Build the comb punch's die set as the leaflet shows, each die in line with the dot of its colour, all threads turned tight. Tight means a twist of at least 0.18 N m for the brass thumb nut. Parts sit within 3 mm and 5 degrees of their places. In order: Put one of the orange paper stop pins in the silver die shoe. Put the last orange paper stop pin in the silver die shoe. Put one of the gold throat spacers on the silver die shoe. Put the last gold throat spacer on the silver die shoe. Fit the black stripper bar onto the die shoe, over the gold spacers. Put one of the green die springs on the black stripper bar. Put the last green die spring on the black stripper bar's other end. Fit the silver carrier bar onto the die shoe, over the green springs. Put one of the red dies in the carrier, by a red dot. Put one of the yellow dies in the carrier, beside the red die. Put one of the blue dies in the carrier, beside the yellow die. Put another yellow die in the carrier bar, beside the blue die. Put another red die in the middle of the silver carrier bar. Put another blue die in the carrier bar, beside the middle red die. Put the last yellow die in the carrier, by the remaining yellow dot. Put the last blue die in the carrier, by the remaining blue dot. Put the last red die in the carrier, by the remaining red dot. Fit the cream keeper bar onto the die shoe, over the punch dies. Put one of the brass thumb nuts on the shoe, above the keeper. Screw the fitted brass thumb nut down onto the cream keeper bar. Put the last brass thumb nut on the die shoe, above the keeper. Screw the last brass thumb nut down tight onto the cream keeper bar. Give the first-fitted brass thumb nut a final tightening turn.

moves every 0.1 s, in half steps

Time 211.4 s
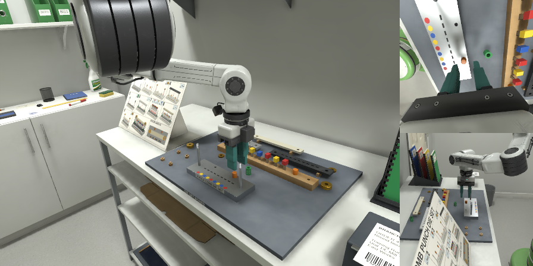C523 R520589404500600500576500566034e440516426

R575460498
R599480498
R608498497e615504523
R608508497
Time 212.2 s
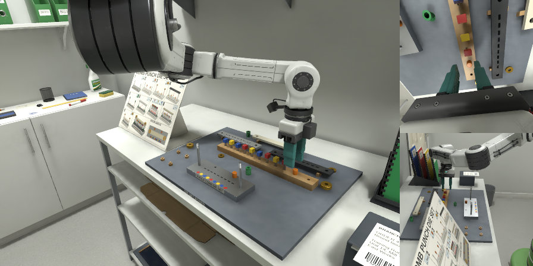C523 R558592403499600500576501565034e481520431

R517520500
hold
hold
hold
R500508500
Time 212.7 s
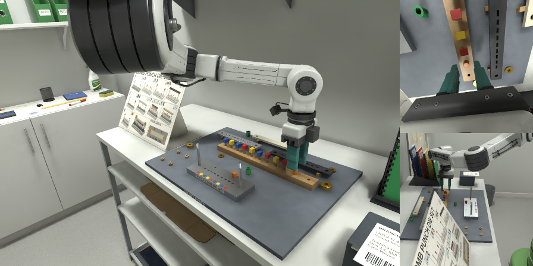C523 R560593403500600500576500565034e483521430

R500518500
R498524499
R498524499500500500466
R500516500
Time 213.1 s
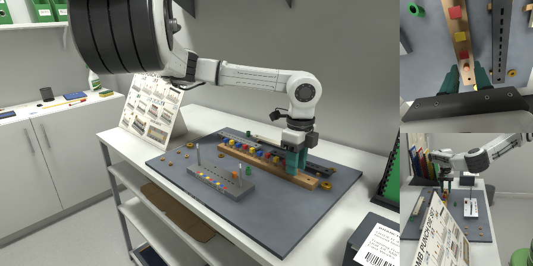C523 R560598403500600500576500566034e483524430

hold
R500502500
hold
hold
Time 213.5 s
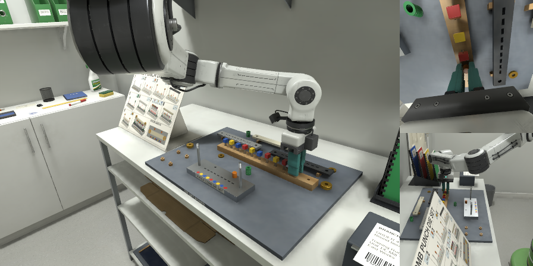C523 R560599403500600500576500566013e483525430

hold
hold
R501478498
R496454499e497470509
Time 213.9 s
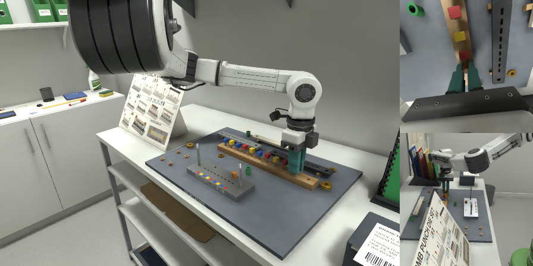C523 R560596403500600500576500565012e483524430

R483432505
R466424511500500500500
R442438517
R420460521
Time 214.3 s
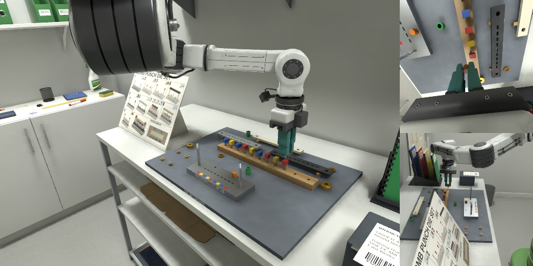C523 R550582406500600500576499565012e475515432

R407484525e401480497
R405500527e399482490
R405514527e398494482
R405522527
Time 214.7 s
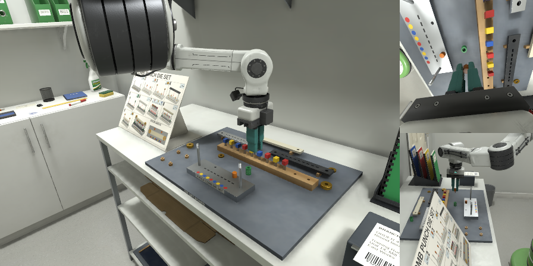C523 R530583412500600500576500565012e453512430

R407530527
R409532526
R414536524
R421538522
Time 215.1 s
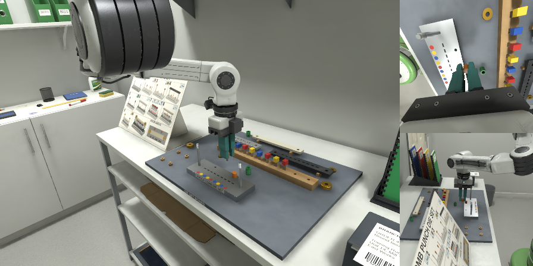C523 R511591417500600500576500565012e432514422

R441532516
R462524510
R482514504
hold
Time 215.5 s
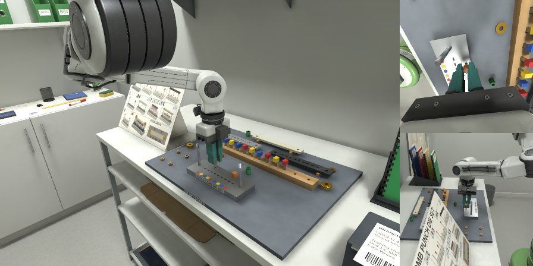C523 R504595419500600500576500565012e424515417

hold
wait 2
R500502500
R499504502
R500508500
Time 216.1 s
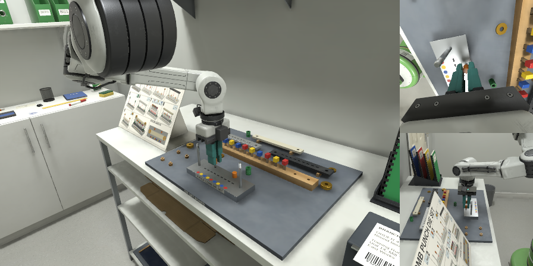C523 R504596419500600500576500565012e424515417

R500510500
R500510500
R500510500
R500510500
